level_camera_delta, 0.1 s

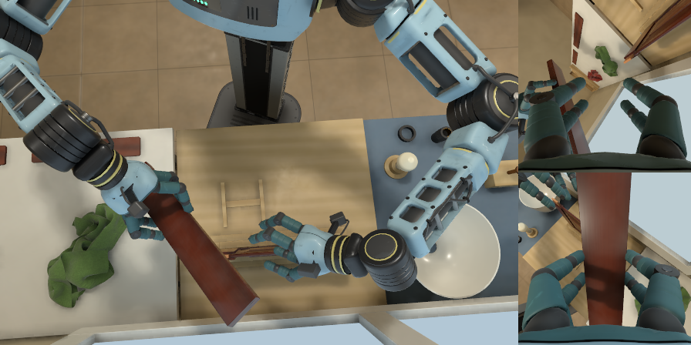R -158 604 32, 44 80 -41, -71 3 -70, 50, tips 19 -33 130, 19 33 131, -19 31 131, -19 -32 131. L 20 638 -22, -75 65 7, 41 55 -72, 50, tips 18 33 131, 19 -33 131, -19 -33 131, -19 32 131. Base. Camera 1854, 0 98 18, 100 0 0

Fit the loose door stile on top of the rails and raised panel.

R508504495503503496485t500531490i500451474m500453476r500549473 L481446504527479521501t500500500i500500500m500500500r500500500 B500500500
